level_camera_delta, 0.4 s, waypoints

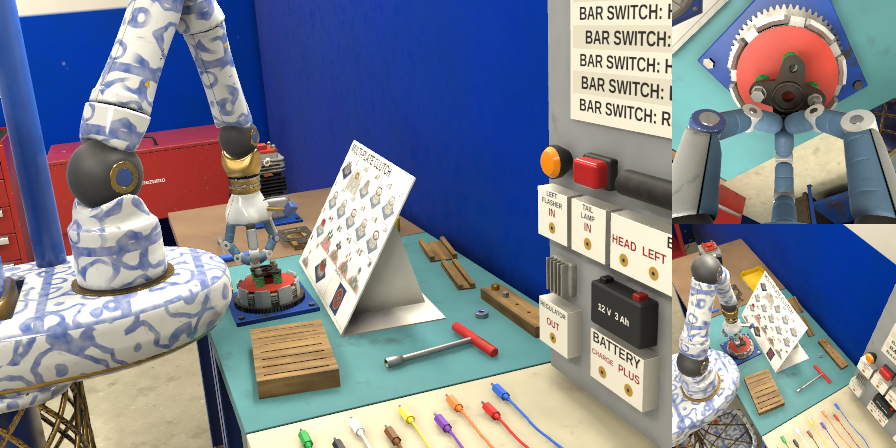R -201 474 1390, 0 100 1, -77 0 -64, 5, tips 0 -11 132, 9 5 132, -9 5 132. Base. Camera 1355, -2 28 96, 100 9 0

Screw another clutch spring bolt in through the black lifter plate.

R500501500499555500495t500504497i497498497m505497496 B500500500
